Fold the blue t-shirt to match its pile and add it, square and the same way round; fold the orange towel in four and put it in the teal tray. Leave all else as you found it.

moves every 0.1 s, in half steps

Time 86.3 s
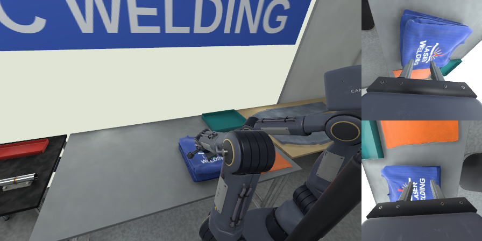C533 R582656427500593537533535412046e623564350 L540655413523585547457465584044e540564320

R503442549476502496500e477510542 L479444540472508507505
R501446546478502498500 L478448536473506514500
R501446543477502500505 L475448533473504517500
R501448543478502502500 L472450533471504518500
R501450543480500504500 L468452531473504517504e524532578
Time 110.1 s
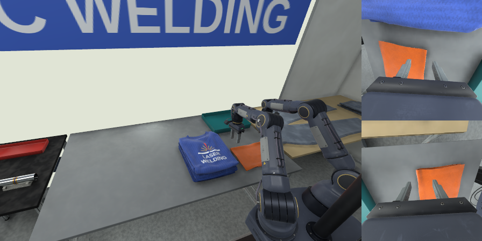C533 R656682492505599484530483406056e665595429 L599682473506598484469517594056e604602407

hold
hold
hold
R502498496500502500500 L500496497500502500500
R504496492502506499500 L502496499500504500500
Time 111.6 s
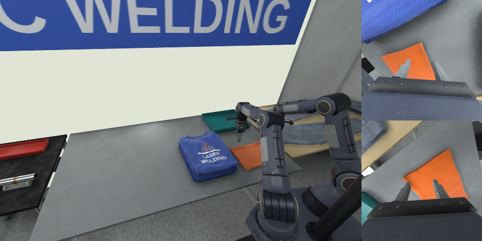C533 R659680475498600497483497402059e669579411 L604679475502599488517511598059e604600406

R500496462511538501500 L520498502505536496500
R497498461511538501500 L521498504506536495500
R495498463510536502500 L522498502506538498500
R493498462508538504503 L524498504506538498503
R485502459508538507500 L531502503504538499500
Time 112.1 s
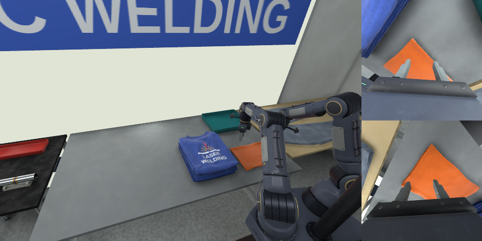C533 R658679465497600508447505415059e668573399 L611679476502600492552506585059e605599405

R474504454509536508500 L534504504504538499500
R464508449508536509500 L539508504504538499500
R459510449508538509500 L544510503504538499500e524510504
R457514450508538509500 L544514503504536499500
R455516451508538509500e460504453 L545516505504538499500
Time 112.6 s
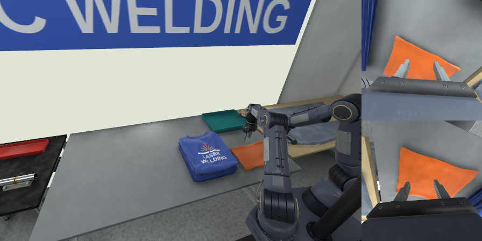C533 R649683452493598518421505439062e663570387 L622682478500600495578503562062e609601406

R458518457508536509500 L539520504504538499500
R461522462508536509500 L538522503504538499500
R468526470508536509500 L530524502506536501500
R476528476506534508500 L521528501504534499500
R486532486505528506500 L510532500504528499500
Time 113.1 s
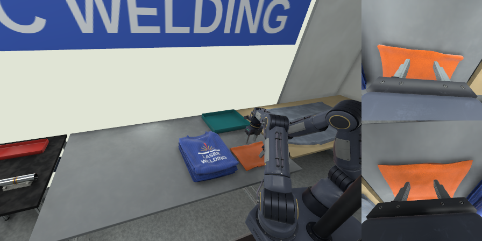C533 R640689444492596526406502467062e653573378 L630689479500600499594501534062e613604407

R495534494504518505500 L504534499502520499500
R499540498503510503500 L502540499502510499500
R500542497 L502544499
R500536497 L500536497
R500522497 L499522498
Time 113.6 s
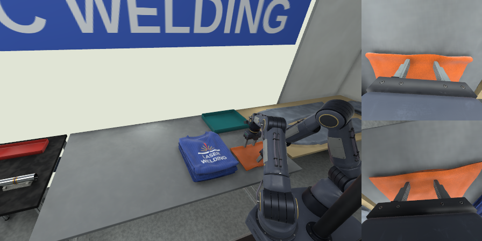C533 R640699444493596528404500474062e649576386 L630699479500600500596500527062e612608410

R500510497 L499510498
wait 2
R499498498
R499500498 L500500497
R499502498 L500504497
R500504500 L500506497
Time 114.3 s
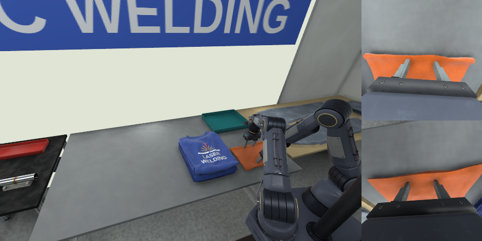C533 R640700444493596528404500473062e649577388 L630701479500600500596500528062e612609410

R498504501 L499508498
R498504501 L499508498
L499508498
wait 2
R500504500
R500504500500500500493 L500506497498500501493
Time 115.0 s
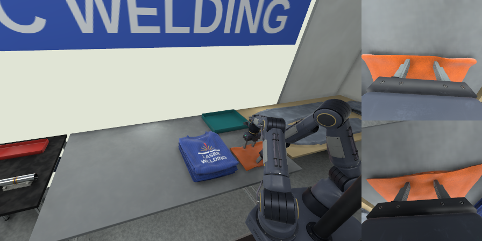C533 R640701444493596528404500473062e649577389 L630702479500600500596500528062e612609410

hold
hold
hold
L497506497500500500497
R502504499500500500497
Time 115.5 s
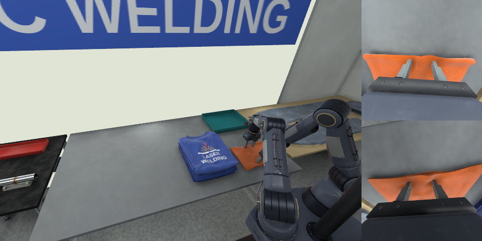C533 R640701445492596528404500473055e649577389 L630702479500600500596500527052e613610410

hold
hold
R502504499500500500493 L500506497500500500493
hold
hold
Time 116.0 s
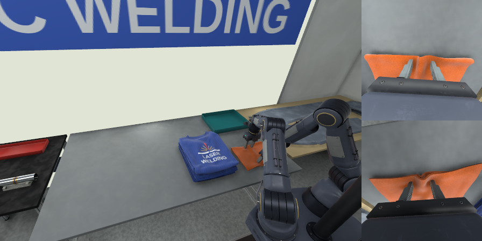C533 R640701445492596528404500473046e650577389 L630702479500600500596500527046e612610410

hold
R502504499500500500490 L500506497500500500490
hold
hold
hold
R500504497500500500491 L499506496498500501492
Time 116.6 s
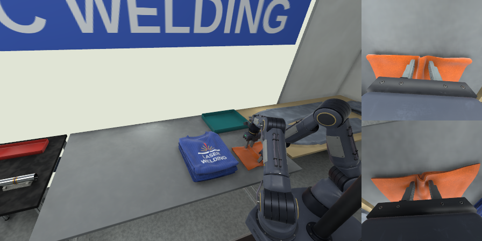C533 R640701445492596528404500473036e650577390 L630702479500600500596500527036e612609410

hold
L497506497500500500497
hold
R500504497500500500490 L500506497500500500492
hold
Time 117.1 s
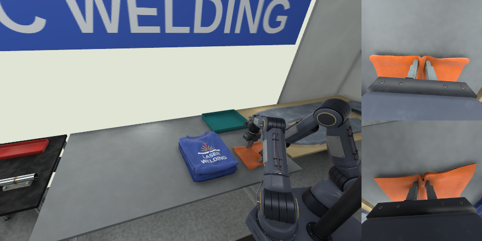C533 R640701445492596528404500473019e650577390 L630702479500600500596500527019e612609410

L500508497
hold
R502504499499500498491 L500506497498500501490
hold
R500506497500500500494 L500506497500500500494
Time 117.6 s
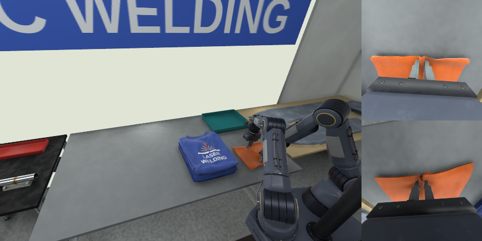C533 R639701445492596528404500473009e649577389 L630702479499600500596501527010e613610410

R500504497500500500494 L500506497500500500494
R502504496500500500495 L500506497499500498495
R502506496500500500495 L500506497499500498495
hold
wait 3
R502502496 L500504497
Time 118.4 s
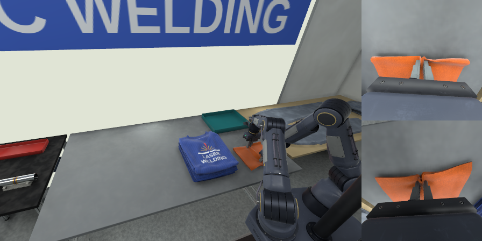C533 R639701445492595529404500473008e650577390 L630702479500600500596500527009e612610410

R502490496e495490504 L500492497e501490502
R500474497e495474507 L500476497e501474502
R500458497e498460504 L502458499e501460502
R502446499e499454493 L500444497e499452498
R500446497e500454490 L500444497e499452498
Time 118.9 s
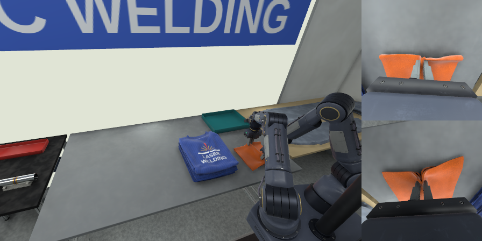C533 R640693445492596528404500473008e650569388 L630694479500600500596500527009e612602410

R500454497e499458498 L499454498e500458500
R499456498e498458501 L500456500e500460503
R500456500e499458506 L500456500e500460503
R499454498e500456503 L500454497e498458501
R500456497e500458503 L499458498e498458501
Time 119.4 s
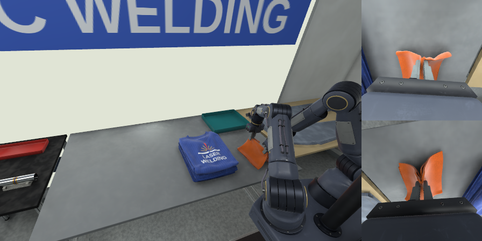C533 R640681445492596528404500473008e650558388 L630682479500600499596500527008e612590410

R500458497e498458504 L499456498e500458503
R500466497e498460514 L499464498e501462504
R500480497e498474517 L500480497e501476504
Re499490511
L500500497
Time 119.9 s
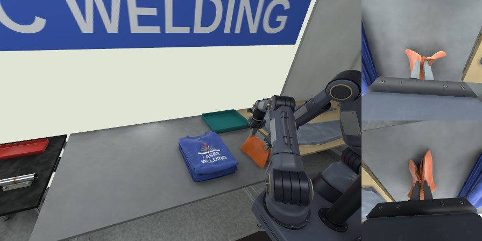C533 R640675445492596528404500473008e649550390 L630675479500600500596500527009e612582411

hold
hold
hold
hold
hold
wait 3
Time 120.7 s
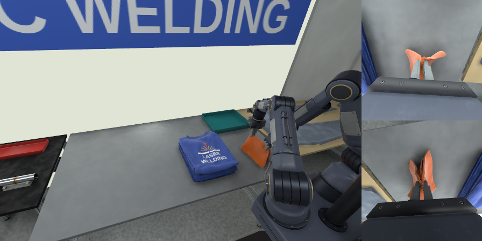C533 R640674445492596528404500473008e649550390 L630675479500600500596500527009e613582411

R500494497 L499492498
R502488499500498500500 L499486498501498502500
R502480499500496500500 L499480498501496502500
R502474499500496500500 L499474498500496500500
R502466499499494498500 L496464498502494499500
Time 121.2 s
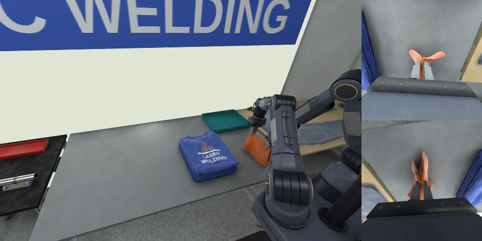C533 R640670445491596528404500471008e651548387 L630671479500600500596500530008e612581410

R503460500499492498500 L494458499502492499500
R504460502500488500500 L492458499500488500500
R507464505502484499500 L490464500500484500500
R511472507502478499500 L489472499502478499500
R512480508502472499500 L485478497502472499500
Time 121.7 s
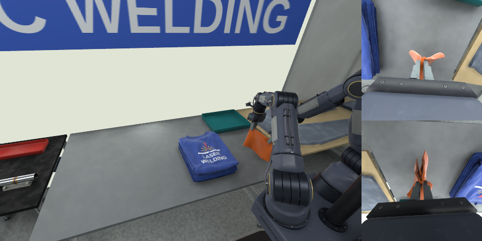C533 R642661446488596527410501457008e657544382 L627662479500600501590499544008e611576407

R514486514500468500500 L481484495502468499500
R514486517500468500500 L479488496500468500500
R514486520502466499500 L479488496500468500500
R514488520502466499500 L478488495502468499500
R515490521500468497500 L478488492502468499500
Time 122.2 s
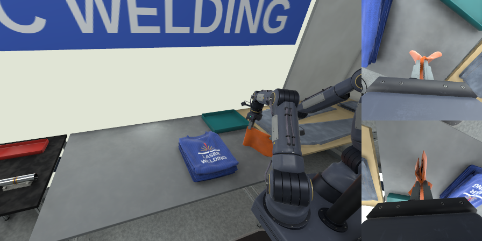C533 R646659452481596523426502432008e670542390 L622659479501600502574498567008e609573405

R514490520500468500500 L482490491502468499500
R510490522502468499500 L484490493502468499500
R512490524502468499500 L485490494502468499500e507492492
R510488525502468499500 L487488493502468499500
R510488528502468499500 L487488493503468500500
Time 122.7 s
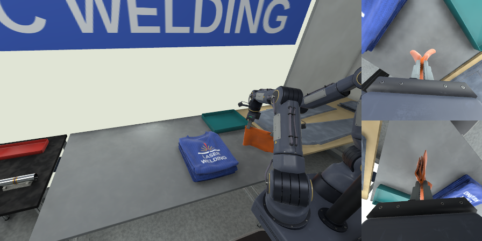C533 R649656459477596517449503414008e678542397 L618657477501600503551497586008e609569403

R507490531502468499500 L487488493503468500500
R505490529502468499500 L488492492502468499500
R505490529503468500500 L489492493502468499500
R505492532503468500500 L492492493502466499500
R505494532503468500500 L495492497502466499500
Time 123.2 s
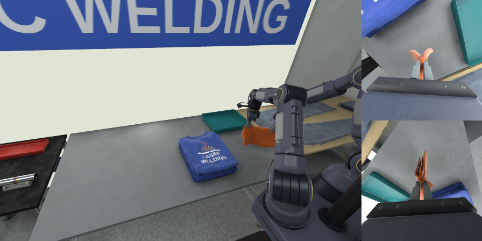C533 R650654467473596512472505404008e683545405 L616655476501600505527495596008e610566400

R503494529502468499500 L497494497502468499500
R503494529502468499500 L499494496503468500500
R501494530503468500500 L501494494503468500500
R499494531503468500500 L499494493503468500500
R499496531503468500500e495520529 L501496492503470500500
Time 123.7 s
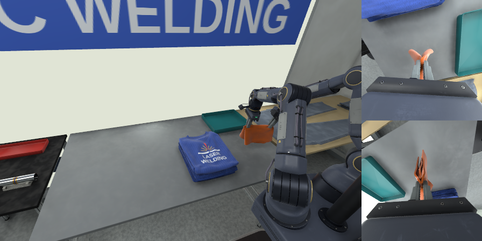C533 R651653476471596505504507400008e685549412 L615654475499600507496492600007e613565399

R500496528503470500500 L501496492503470500500
R499496527503472500500 L502496490502472499500
R498496522503476500500 L501496492502476499500
R498498520503480500500 L502498493502478499500e517502496
R498498514500484500500 L501498494501484502500
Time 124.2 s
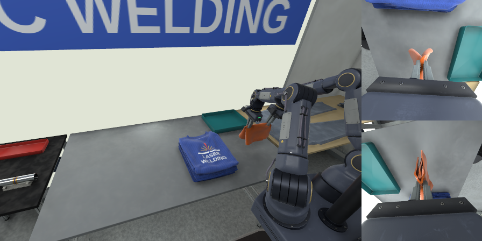C533 R650653483470595500525508404008e685553419 L616653474498600509474491596007e616564396

R499498511500488500500 L501498494501488502500
R498498507500492500500 L498498494500490500500
R498498504502494499500
R498498501502496499500 L499498496
hold
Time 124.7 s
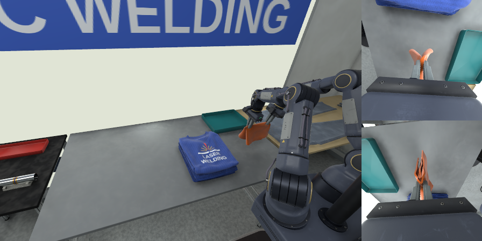C533 R650653485470595499531508405008e684555421 L616653473497600508470491595007e618564396

hold
hold
hold
R500498497500498500500 L499498498502498499500
hold
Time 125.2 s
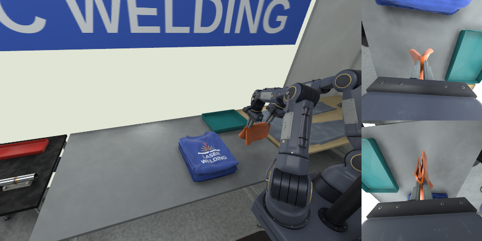C533 R650653485470595499531509405008e684555421 L616653473497600509469491595007e618564396

hold
hold
hold
hold
hold
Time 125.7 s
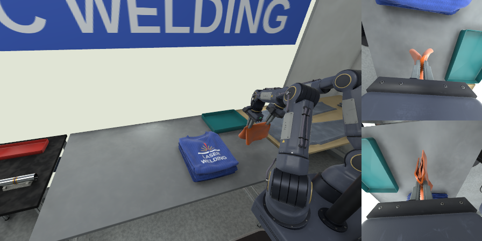C533 R650653485470595499531508405008e684555421 L616653474497600509469491595007e618564396

hold
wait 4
B504500500
B514502500
R497498500 B529504500
B542506500
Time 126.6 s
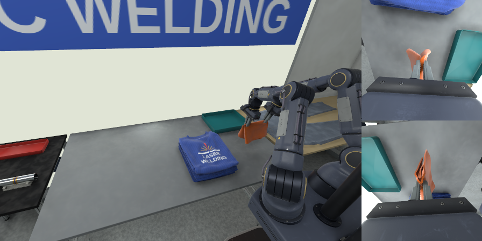C533 R647653492470595499531509405008e682555426 L613653480497600509469490595007e615564401

B551507500
B554507499
B553507499
B547506500
B534505500
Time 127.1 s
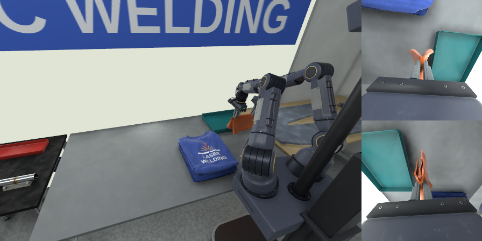C533 R635653516470595498531508405008e670555450 L601654505497600509469491595007e604564425

B520503500
hold
hold
hold
hold
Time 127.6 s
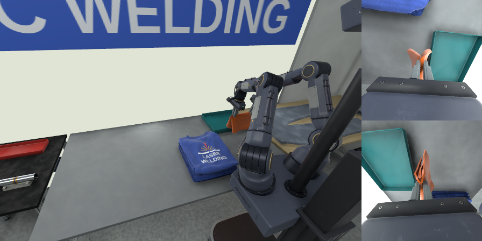C533 R634653518470595499531509405008e668555454 L600653507497600509469491595007e602564429

hold
hold
hold
hold
hold
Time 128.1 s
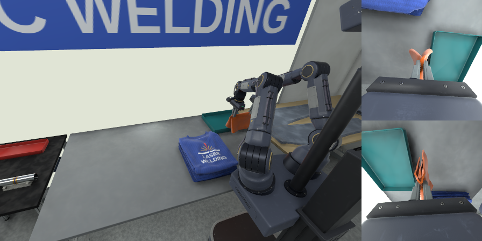C533 R634653519470595499531508405008e668555455 L600653507497600509469491595007e601564429

hold
hold
hold
hold
hold
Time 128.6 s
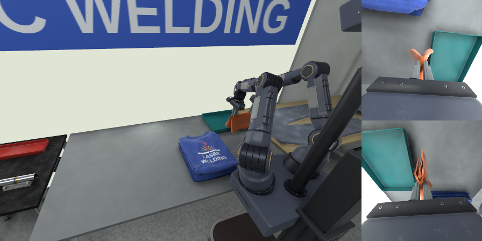C533 R634653519470595499531508405008e668555455 L600653507497600509469491595007e601564429

hold
hold
hold
hold
hold
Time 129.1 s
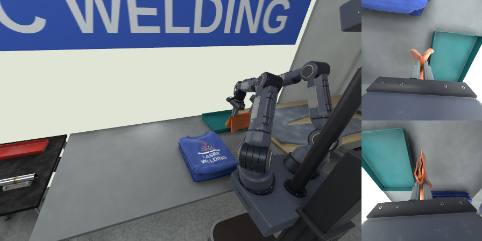C533 R634653519470595499531508405008e668555455 L600653507497600509469491595007e601564429

hold
hold
hold
hold
hold
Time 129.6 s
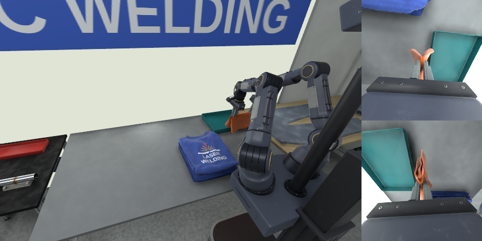C533 R634653519470595499531508405008e668555455 L600653507497600509469491595007e601564429

hold
hold
hold
hold
hold
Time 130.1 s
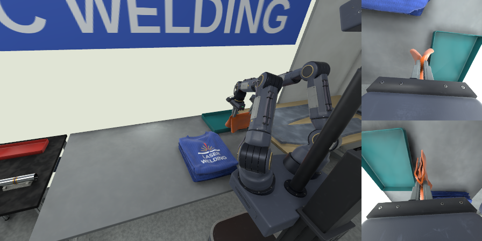C533 R634653519470595499531508405008e668555455 L600653507497600509469491595007e601564429

hold
hold
hold
hold
hold
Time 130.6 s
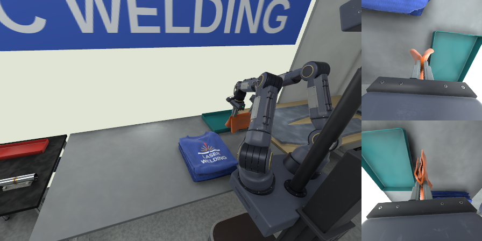C533 R634653519470595499531508405008e668555455 L600653507497600509469491595007e601564429

hold
hold
hold
hold
hold
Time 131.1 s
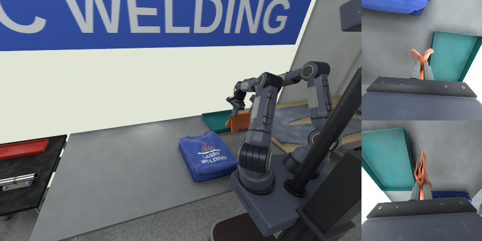C533 R634653519470595499531508405008e668555455 L600653507497600509469491595007e601564429

hold
hold
hold
hold
hold
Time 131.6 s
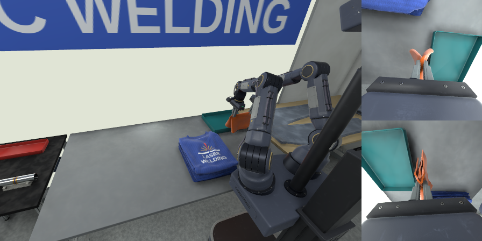C533 R634653519470595499531508405008e668555455 L600653507497600509469491595007e601564429

hold
R497498503 L497498503
R496498508503500500500 L496498508503500500500
R496500514504500502500 L493500513504500502500
R494498518507498502500 L492500519507498502500
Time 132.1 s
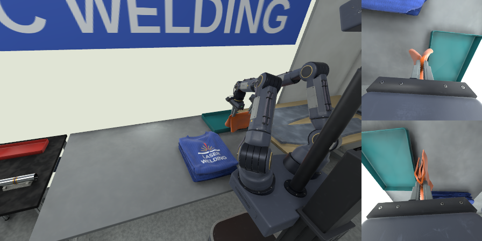C533 R634653521469595500531510405008e668555455 L599653510497599511470489595007e601565430

R491498528510498502500 L490498529510498502500
R487498538513500503500 L487498538511498504500
R484500547514500504500 L484498547514500504500
R483498555515500506500 L483500555517500505500
R482500561518500506500 L481500559517500505500
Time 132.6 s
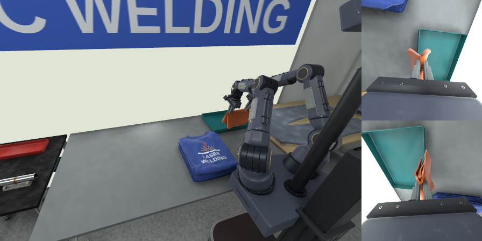C533 R630653533466593511530522407008e667559459 L596654522493597522470477593007e601569434

R481500562521500506500 L481502562518498506500
R481502562521500506500 L478502562519498505500
R481500562519500505500 L479500560519500505500
R478502562521500506500 L479502563521500506500
R479502560521500506500e490532526 L479504563521500506500e502542524
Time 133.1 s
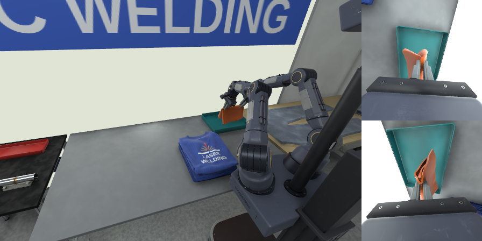C533 R625654550461588526529539412008e666566466 L591655539488592536471462588007e599578441

R481504559521500506500e490534526 L478506559521500506500
R481510559521500506500e493538529 L479510560521500506500
R481516556521500506500 L480516558521500506500
R481520559521500506500 L480520558522500508500
R481522553521500506500 L481522553521500506500
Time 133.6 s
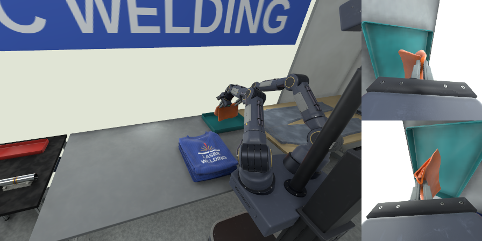C533 R620658564456581539527553420007e665576473 L586658553483585550473447581007e598590447

R483524549519500508500 L482524551519500505500
R485522543518500506500 L483522542518500503500
R486520534514500504500 L486520534517500505500
R487514526511500504500 L489514527512500506500
R492512519510500502500 L491512520508500504500
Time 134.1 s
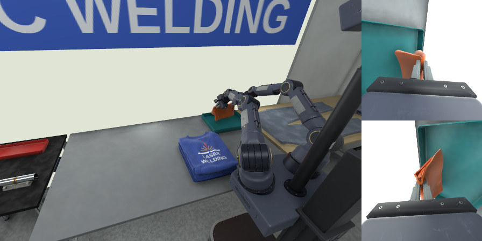C533 R616664576452573549524565428007e665586479 L582665565479576562476435572007e596602452

R494508512507500502500 L493508513507500502500
R496502508506500501500 L497504505506500501500
R497498503 L497500500
R499498498503502500500 L499498498503500500500
hold
